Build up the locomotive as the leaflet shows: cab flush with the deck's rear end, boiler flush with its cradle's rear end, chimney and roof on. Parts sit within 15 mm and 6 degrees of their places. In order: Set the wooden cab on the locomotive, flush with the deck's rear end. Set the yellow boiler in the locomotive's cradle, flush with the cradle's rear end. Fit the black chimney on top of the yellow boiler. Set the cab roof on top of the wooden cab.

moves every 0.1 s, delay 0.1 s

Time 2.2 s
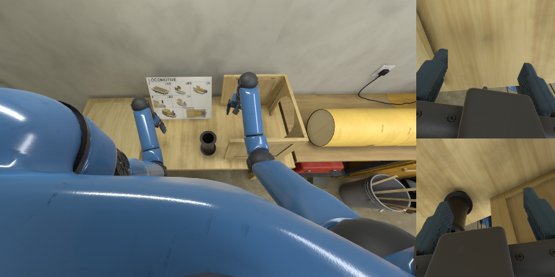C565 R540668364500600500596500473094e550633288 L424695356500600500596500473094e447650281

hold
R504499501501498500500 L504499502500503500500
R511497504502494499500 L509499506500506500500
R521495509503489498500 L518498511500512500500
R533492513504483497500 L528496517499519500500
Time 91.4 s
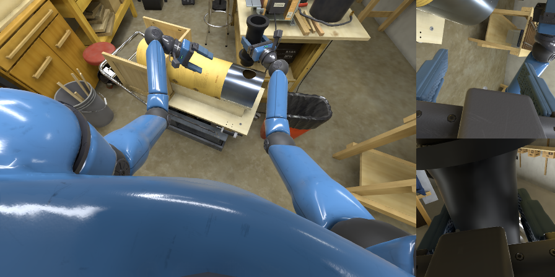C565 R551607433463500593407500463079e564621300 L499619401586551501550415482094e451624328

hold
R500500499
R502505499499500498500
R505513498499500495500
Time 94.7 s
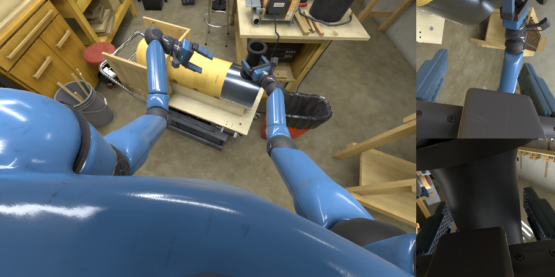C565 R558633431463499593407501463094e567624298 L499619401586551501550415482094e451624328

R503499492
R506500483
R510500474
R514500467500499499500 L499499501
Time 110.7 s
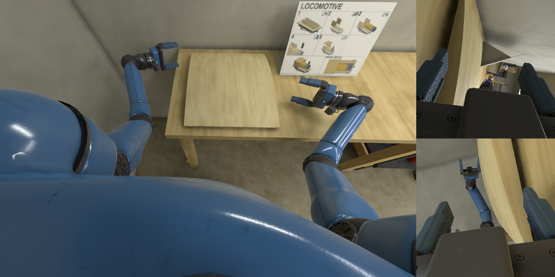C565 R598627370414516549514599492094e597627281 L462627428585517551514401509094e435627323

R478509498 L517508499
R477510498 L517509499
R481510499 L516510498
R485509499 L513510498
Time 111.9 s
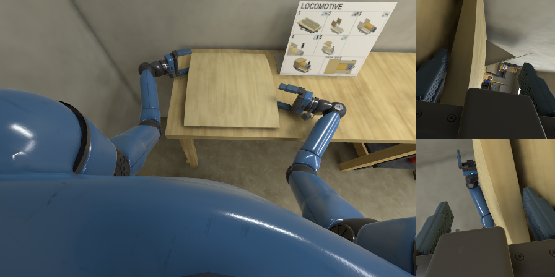C565 R580634369414514550512599493094e585636275 L478634427585514551512401507094e442632319

R501490498504501507500 L500489497504501493500
R502490498504501506460 L497489497504500494460
R501493498503500505460 L497492498503500495460
R501495498502500503460 L498495499502500497460
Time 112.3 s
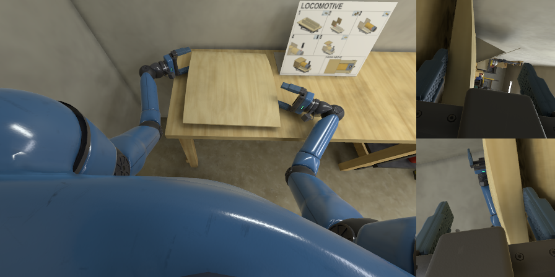C565 R580631368414503551503600499094e585637273 L478631427586503551503400501094e442632318

R501497499501500501460
R501498499500500500460 L500497499500500499460
R500498499500500500460 L500497499500500499460
R500498499500500500460 L499498499500500500460
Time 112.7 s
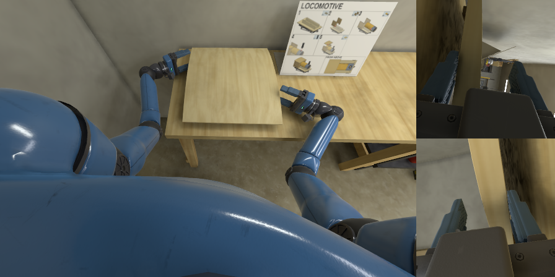C565 R580630368414500551500600500048e585637273 L477630426586500551500400500061e442632318

R500498499500500500466 L499498499500500500460
L500498499500500500467
R500498499 L500497499
R500496498 L500495499
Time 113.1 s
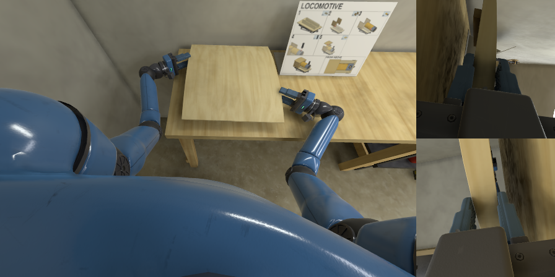C565 R580630368414500551501600500032e585637273 L477630426586500551500400501031e442632318

R500491498 L500490499
R499486499 L500486499
R500483499 L499483499
R500482499500499501500 L500482499
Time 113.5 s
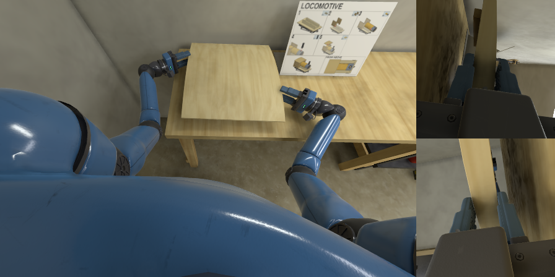C565 R580627368414501551501600500032e585637273 L477627427586501551500400501031e442632318

R500485499 L500485499
R500490499 L500489499502499499500
R499495499
R499497499 L500496499
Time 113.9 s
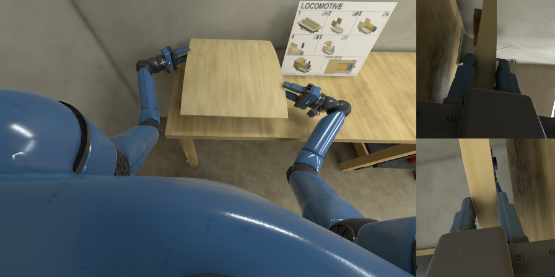C565 R580621368413500550500600501032e586636274 L477622427586500551500400501031e442632318

hold
R500498499499500501500
B499500500
B493497500
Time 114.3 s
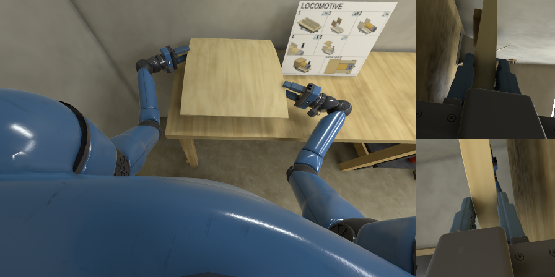C565 R580621368413500550500600501032e586636274 L477621426586500551500400501031e442632318

B481492501
B467486502
B456482503
B449479503
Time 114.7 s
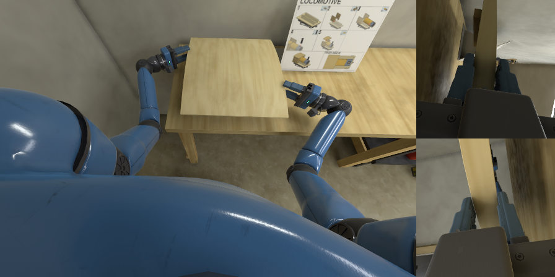C565 R580622368413500550500600500032e586636276 L477622426586500551500400501031e442631320

R499497496 B446478503
B448479502
B454482502
B462485502
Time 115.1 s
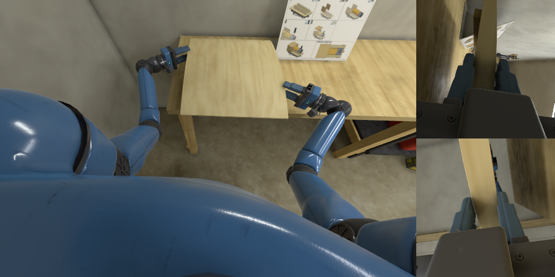C565 R580621368413500550500600501032e585636278 L477621427586500551500400500031e441632322

B473489502
B486494501
B497498500
B502497500
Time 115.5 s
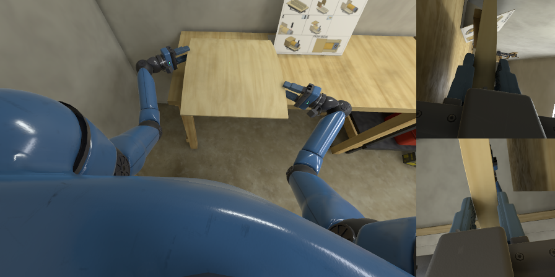C565 R580621369413500550500600501032e585636276 L477620427586500551500400500031e441632320

B503493500
B503488499
B503484498
B504480498
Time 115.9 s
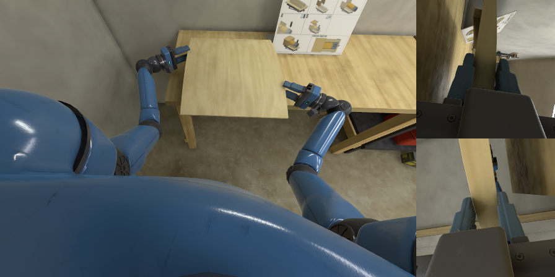C565 R580621368413500550500600500032e585636274 L477621426586500551500400501031e441631318

L501498499 B505476499
B506473499
B507470498
B508466497
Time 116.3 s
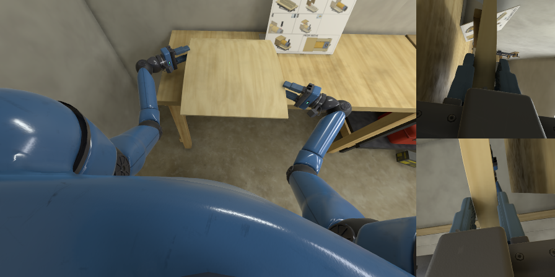C565 R580621368413500550500600500032e584636274 L477621426586500551500400501031e440632318

B509463497
B510460497
B511457497
B511453497
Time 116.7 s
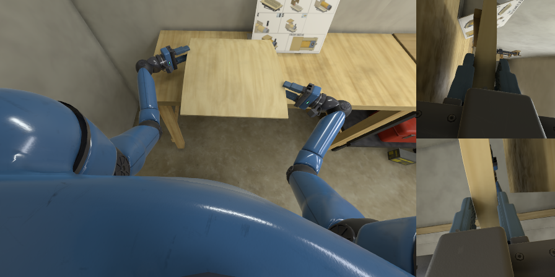C565 R580621368413500550500600501032e583636275 L477621426586500551500400501031e439632318

B512450497
B512447497
B513445496
B514443496
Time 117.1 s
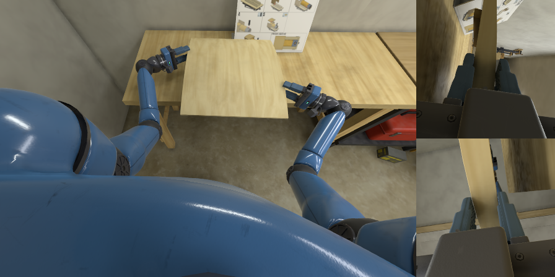C565 R580621368413500550500600501032e582636275 L477621426586500551500400501031e438632318

B514441496
B515439496
B515436495
B516434495
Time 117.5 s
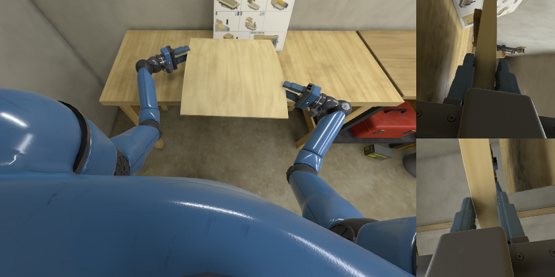C565 R580621368413500550500600501032e582636275 L477621426586500551500400501031e438632318

B516433496
B516432496
B516431495
B517430495
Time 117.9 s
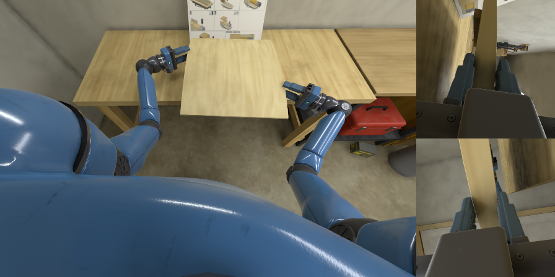C565 R580621368413500550500600500032e582636275 L477621426586500551500400501031e437632318

B517430495
B517429495
B517428495
B517428495
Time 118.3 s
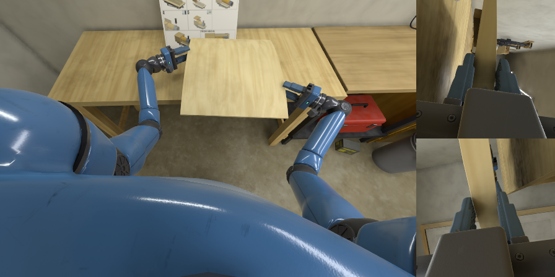C565 R580621368413500550500600501032e581636275 L477621426586500551500400501031e437632318

B517429495
B517430495
B516430495
B516430496
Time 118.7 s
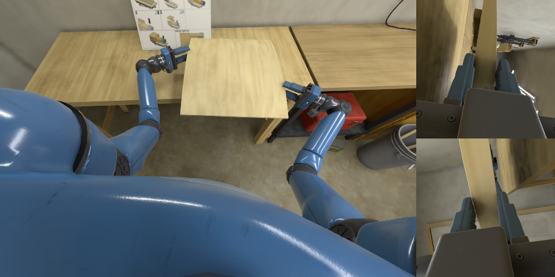C565 R580621368413500550500600501032e581636275 L477621426586500551500400501031e437632318

B516431496
B516433495
B516434495
B516436496
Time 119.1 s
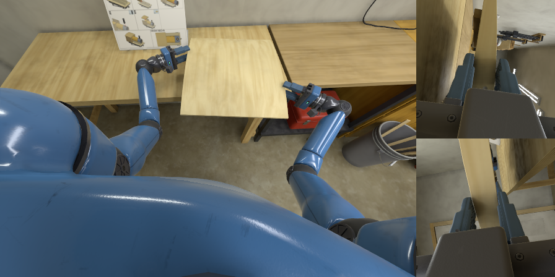C565 R580621368413500550500600501032e581636275 L477621426586500551500400501031e437632318

B515438496
B514440496
B514442496
B513444496
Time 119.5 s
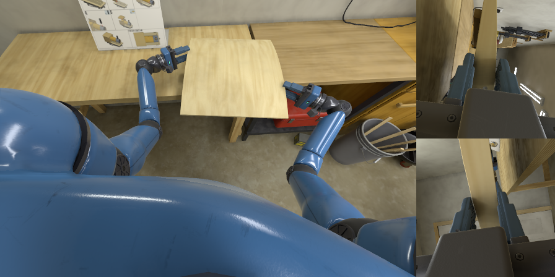C565 R580621368413500550500600501032e582636275 L477621426586500551500400501031e438632318

B512447496
B512450496
B512452497
B511455497
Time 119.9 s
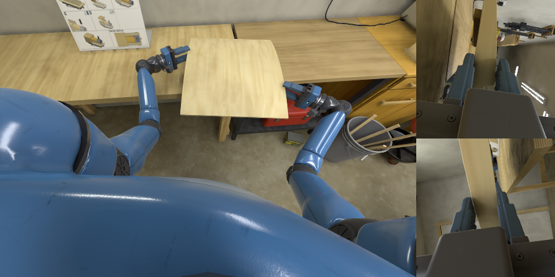C565 R580621368413500550500600501032e582636275 L477621426586500551500400501031e438632318

B510459497
B509462497
B508465498
B507469498
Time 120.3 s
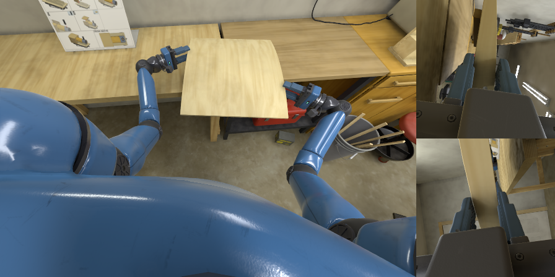C565 R580621368413500550500600501032e583636274 L477621426586500551500400501031e439632318

B507473498
B506476498
B505479499
B504483499
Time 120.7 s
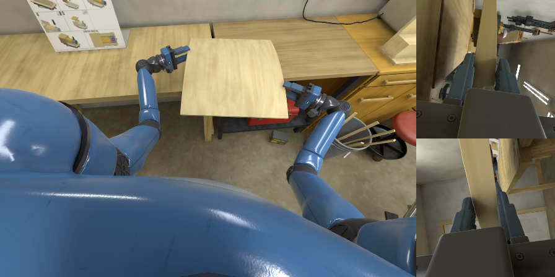C565 R580621368413500550500600501032e584636274 L477621426586500551500400501031e440632318

B503487499
B502491499
B501495500
B501498499
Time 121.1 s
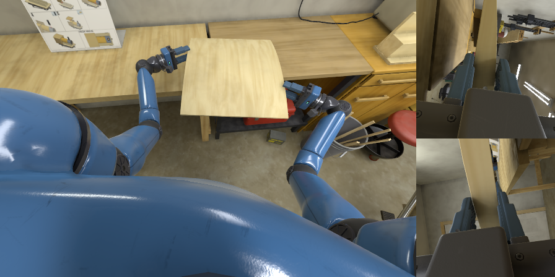C565 R580621368413500550500600501032e585636274 L477621426586500551500400501031e441632318

B503495493
B506488484
B509479474
B512471465
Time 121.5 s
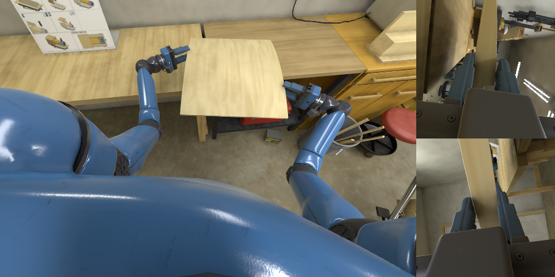C565 R581621368413500550501600501032e586636275 L478621426586500551499400501031e441632318

B515464456
B518459449
B519454442
B520449436
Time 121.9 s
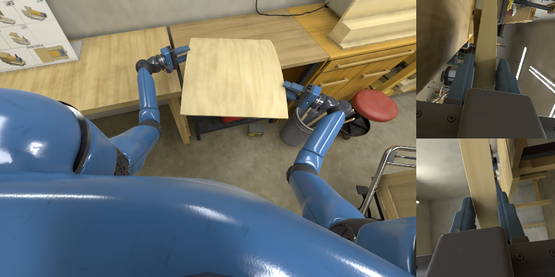C565 R580621368413500550500600501032e582636276 L477621426586500551500400501031e437632316

B522445431
R502498498499500501500 B523442427
B524439424
R500498498 L501497498502500500500 B524437423
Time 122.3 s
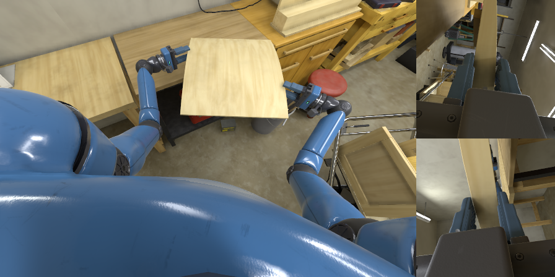C565 R580621368413500550500600500032e581636276 L477621426586500551500400501031e435632316

B524437422
B524438422
R499497497499500500500 B523439424
B522442427
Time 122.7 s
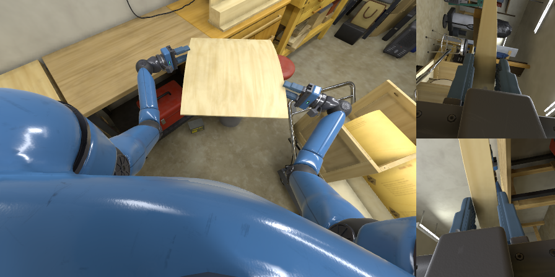C565 R580621368414500550500600500032e580636276 L477621426586500551500400501031e435632316

B522445431
R498497498 B521449436
B519454442
L498497498 B516460449
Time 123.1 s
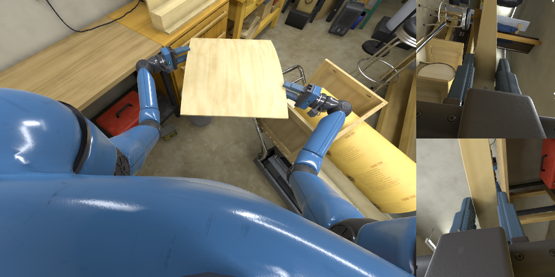C565 R580621368414500550500600500032e581636275 L477621426586500551500400501031e436631316

B514466457
B512473465
B510480474
B506487483
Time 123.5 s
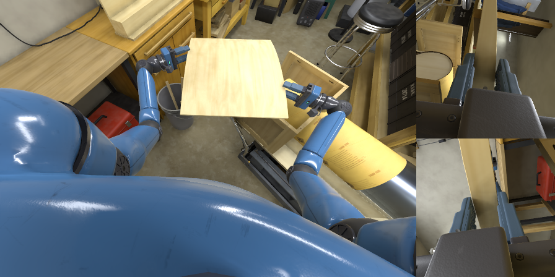C565 R580621368413500550500600500032e583636275 L477621426586500551500400501031e439632318

B503494492
hold
hold
hold
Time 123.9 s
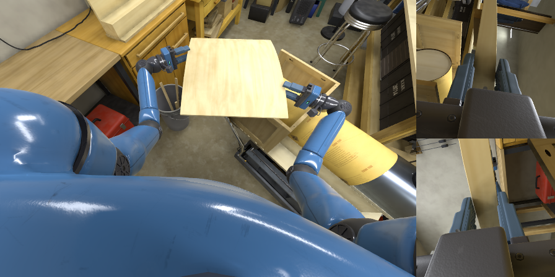C565 R580621368413500550501600500032e586636274 L477621426586500551500400501031e442632319

hold
hold
L500498499 B501501498
B503506492
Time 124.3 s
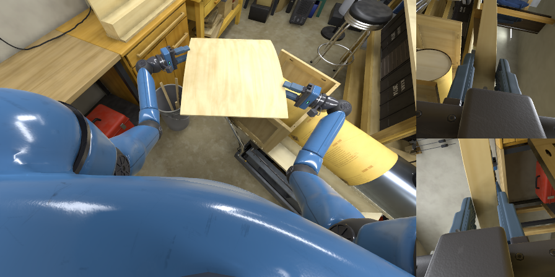C565 R580621368413500550501600500032e585636274 L477621426586500551500400501031e441632318

B507513482
B512521470
B516528460
B520533451
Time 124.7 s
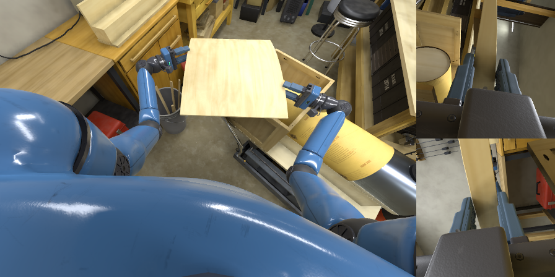C565 R580621368413500550501600500032e586636275 L477621427586500551500400500031e441632317

B523538443
B526542436
B529546431
B531548427
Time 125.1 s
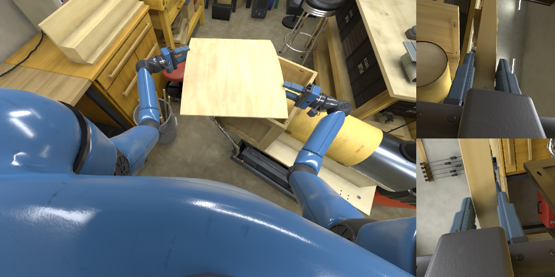C565 R580621368413500550501600500032e586636275 L477621427586500551500400501031e441632315

B532549424
B532550424
B532549425
L500497498502500501500 B530547427
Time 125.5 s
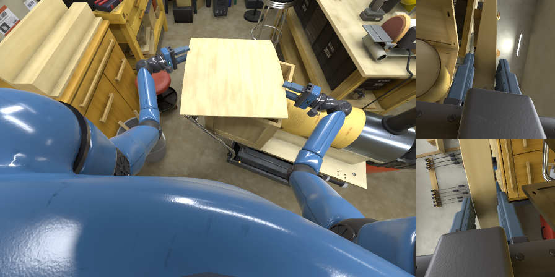C565 R580621368413500550501600500032e587636275 L477621427586500551500400501031e441632314

B528545431
B526542437
B523537445
B519531453
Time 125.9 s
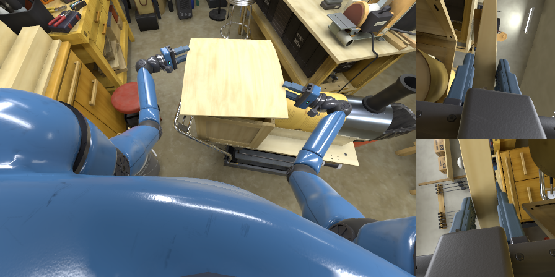C565 R580621368413500550501600500032e587636274 L477621426586501551500400501031e442632315

B515525462
B511518472
B506512482
hold
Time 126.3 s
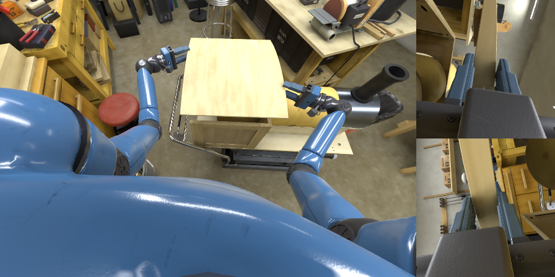C565 R580621368413501550501600500032e586636274 L477622426586501551500400501031e442631317

hold
hold
hold
L500499500
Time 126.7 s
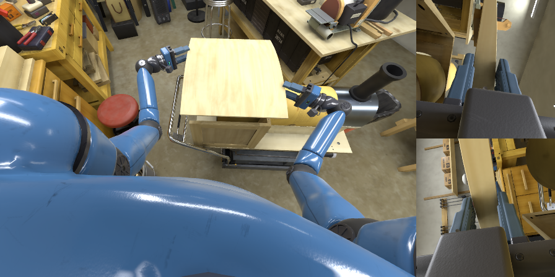C565 R580621368413500550501600500032e585636275 L477621426586501551500400501031e441632319

hold
hold
hold
hold
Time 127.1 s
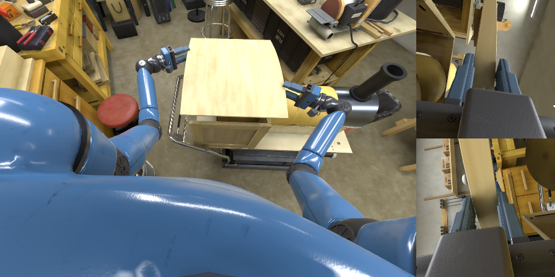C565 R580621368413500550501600500032e586636274 L477621426586501551500400501031e442631318

hold
R500502499 L500502499
R500507499 L500507499
R500514499 L500514500
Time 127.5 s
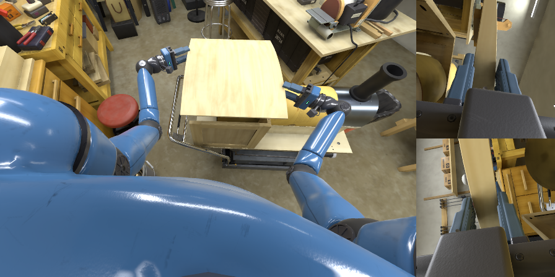C565 R580622368413500550501600500032e586636274 L477623426586500551500400501031e442632318

R500519500 L501519500
R500524500499500500500 L501524500
R500526499 L501526500
R500525499 L501525500502500500500
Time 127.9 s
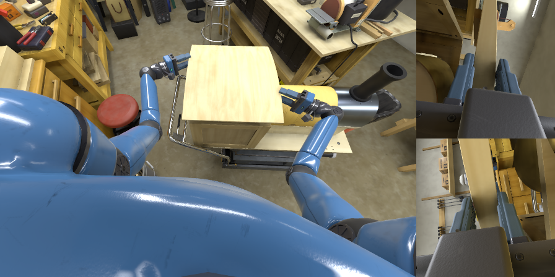C565 R580632368414501550501600501032e585637274 L477633427586500551500400500031e442632318

R500521499 L500521500
R500517499 L500516500
R500514499 L500513499
R500511499 L500510499
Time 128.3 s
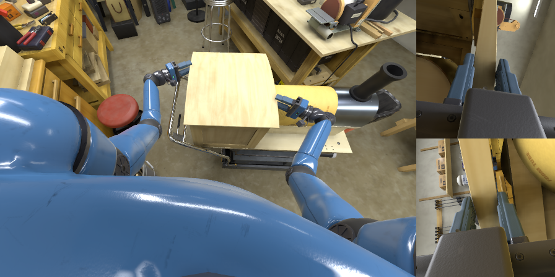C565 R580642368414500550501600501032e585637273 L478642427586500550500400500031e442631319

R499508499 L500508499
R499506499 L499506499
R499505499 L499505499
R500503499 L500503499502499500500
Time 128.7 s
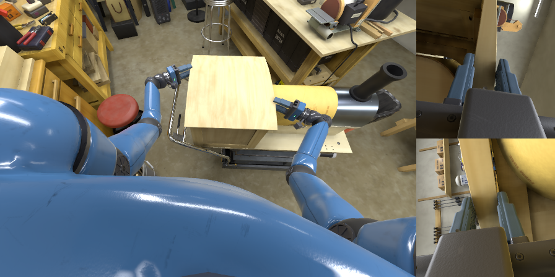C565 R580646368414501550501600501032e585637274 L478647427586500550500400500031e441630320

R500501499
R500501499499500500500 L500501499
hold
hold
R500501499500500500529 L500502499500500500531
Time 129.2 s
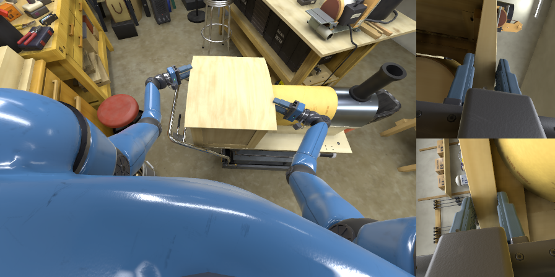C565 R580647369414500550501600501032e585636274 L478648427586500551500400500031e441630321

hold
hold
hold
L500499500
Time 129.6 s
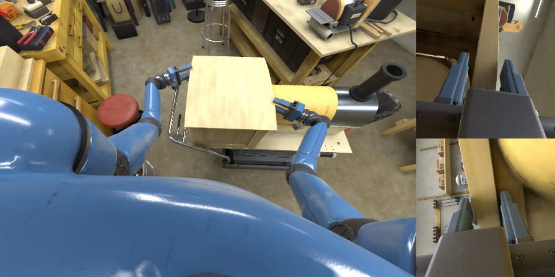C565 R580648369414500550501600502046e585636274 L478648427586500551500400500051e441630321

L500499500
hold
hold
R502500500 L498500500
R505500500 L495499500
